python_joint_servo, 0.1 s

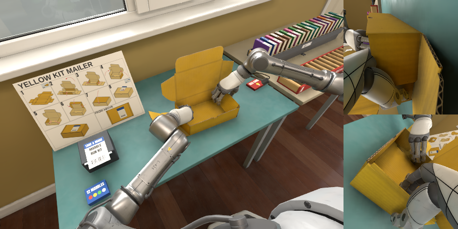R joints 41 37 -42 95 75 -66 -51, 645 -112 33, 19 3 -98, -6 100 2, 36, tips 15 27 133, 25 79 135, 6 79 135, -11 76 131. L joints 23 40 -51 108 22 -30 -42, 649 112 27, 81 -2 -59, 3 100 0, 0, tips 17 -41 134, 25 -54 136, 5 -54 135, -11 -54 130. Torso joints 647. Base. Camera 120 288 649, 64 -17 -75, -33 -94 -7
right.servo_j([0.710, 0.643, -0.734, 1.666, 1.315, -1.145, -0.890])
right.gripper.move(0.036)
right.move_thumb(0.015, 0.027, 0.133)
right.move_index(0.025, 0.079, 0.135)
right.move_middle(0.006, 0.079, 0.135)
right.move_ring(-0.011, 0.076, 0.131)
left.servo_j([0.410, 0.693, -0.882, 1.877, 0.381, -0.516, -0.740])
left.gripper.move(0.000)
left.move_thumb(0.017, -0.041, 0.134)
left.move_index(0.025, -0.054, 0.136)
left.move_middle(0.005, -0.054, 0.135)
left.move_ring(-0.011, -0.054, 0.130)
torso.move(0.647)
base.move(0.000, 0.000, 0.000)

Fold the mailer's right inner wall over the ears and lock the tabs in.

right.servo_j([0.714, 0.644, -0.739, 1.657, 1.314, -1.150, -0.894])
right.gripper.move(0.030)
right.move_thumb(0.014, 0.029, 0.133)
right.move_index(0.024, 0.074, 0.135)
right.move_middle(0.006, 0.076, 0.135)
right.move_ring(-0.011, 0.073, 0.131)
left.servo_j([0.398, 0.686, -0.882, 1.864, 0.367, -0.495, -0.751])
left.move_thumb(0.011, -0.081, 0.112)
left.move_index(0.018, -0.028, 0.122)
left.move_middle(0.005, -0.045, 0.130)
left.move_ring(-0.011, -0.050, 0.128)
